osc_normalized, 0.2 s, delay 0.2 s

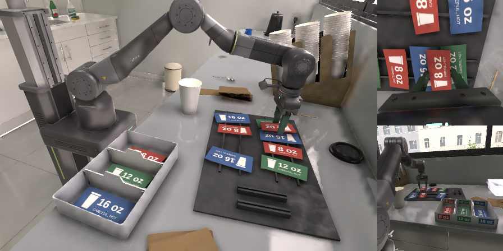R 764 91 38, 0 0 -100, -21 98 0, 56. Base. Camera 630 -626 448, -22 80 -55, 96 29 4

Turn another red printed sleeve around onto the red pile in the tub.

[-0.204, -0.148, 0.115, -0.001, -0.002, -0.496, 0.03, 0.000, 0.000, 0.000]
